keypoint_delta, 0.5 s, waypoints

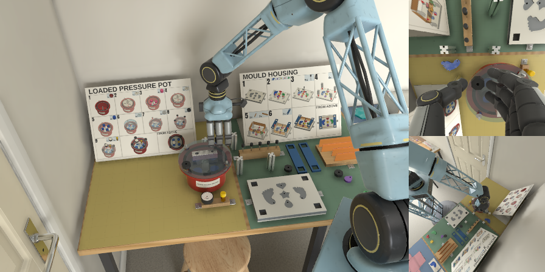R 18 824 998, 1 100 0, 4 0 -100, 40, tips 0 -32 176, 30 30 178, 0 30 178, -30 31 178. Camera 974, -3 64 77, 100 4 0

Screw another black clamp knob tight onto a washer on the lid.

R500505500493501494507501505t500502500i500499500m500498500r500499500
